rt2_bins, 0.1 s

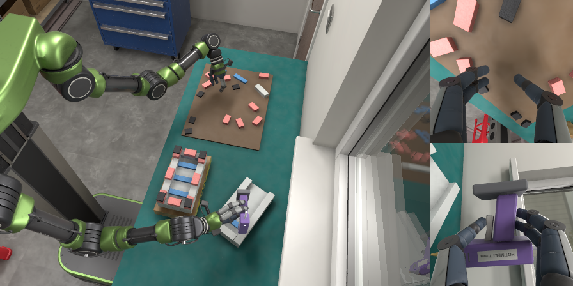R 713 34 198, 79 61 0, 0 0 100, 47, tips 0 -34 146, 12 32 147, -12 28 147. L 477 697 82, 1 -1 -100, 70 -71 1, 42, tips 0 30 146, 12 -29 147, -12 -29 147. Base. Camera 709 -402 1302, -12 53 -84, 97 23 1

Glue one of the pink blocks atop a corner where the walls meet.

0 128 128 128 128 128 128 191 128 128 128 128 128 128 128 128 128 116 137 120 128 128 135 170 128 128 128 128 128 128 128 128 128 128 128 128
